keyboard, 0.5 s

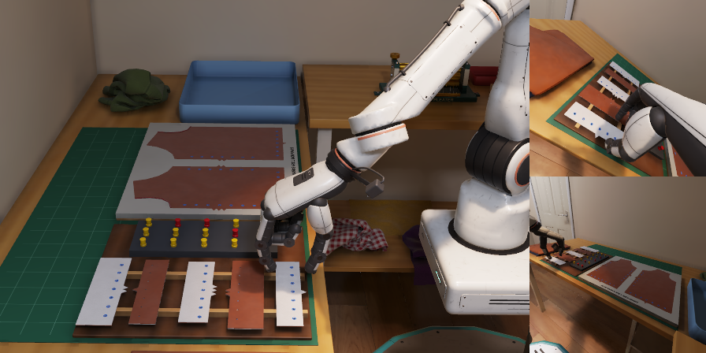R 54 719 1067, -2 100 0, -100 -2 1, 30, tips 22 31 177, 21 102 178, 9 62 106, -14 57 94, -30 56 84. Base. Camera 785, 0 46 89, 100 -1 0

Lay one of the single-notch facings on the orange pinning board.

> a1 f12 w2 x1
